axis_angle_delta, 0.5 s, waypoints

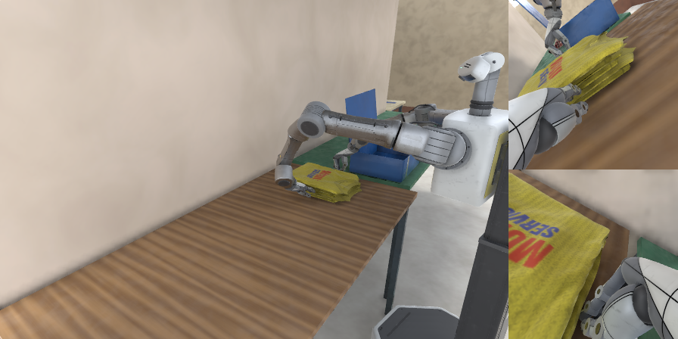R 718 -179 35, -12 13 -98, 99 13 -10, 0, tips 18 43 133, 26 54 135, 7 53 135, -11 55 131. L 643 220 0, 2 -11 -99, -21 97 -11, 39, tips 31 -105 101, 29 -155 104, 6 -165 111, -19 -157 106. Base. Camera -309 1283 741, 72 -59 -36, -64 -77 -2

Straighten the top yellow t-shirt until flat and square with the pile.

right position: -0.3 0.1 0.0; gripper: 0.0; thumb: 0.1 0.2 -0.1; index: 0.0 0.2 0.0; middle: 0.0 0.0 0.0
left position: -0.2 -0.4 0.0; rotation: 0.95 0.17 -0.24 0.3; gripper: 4.0; thumb: 0.0 0.0 0.0; index: 0.0 0.0 0.0; middle: -0.1 -0.2 -0.2; ring: 0.0 0.0 -0.1
base: 0.0 0.0 0.0
